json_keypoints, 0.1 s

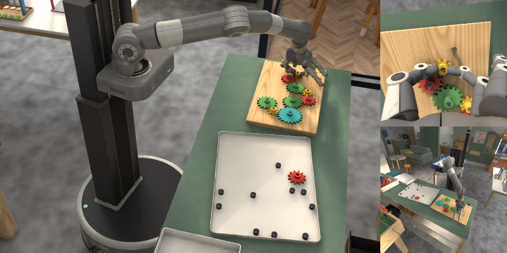R 572 572 37, 3 28 -96, 100 3 4, 17, tips 0 -22 157, 30 114 165, 0 18 160, -30 114 165. Base. Camera 950 -1252 1350, -34 66 -67, 89 46 0
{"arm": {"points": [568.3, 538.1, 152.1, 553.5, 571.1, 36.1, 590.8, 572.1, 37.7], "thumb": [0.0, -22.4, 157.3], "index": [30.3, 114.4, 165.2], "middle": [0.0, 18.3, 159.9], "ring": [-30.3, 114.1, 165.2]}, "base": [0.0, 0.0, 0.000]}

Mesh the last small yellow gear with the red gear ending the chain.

{"arm": {"points": [568.5, 538.3, 152.9, 560.7, 571.5, 37.2, 583.7, 572.1, 38.1], "thumb": [0.0, -22.4, 158.3], "index": [30.3, 111.4, 168.2], "middle": [0.0, 17.3, 159.9], "ring": [-30.3, 111.1, 168.1]}, "base": [0.1, 0.0, 0.000]}
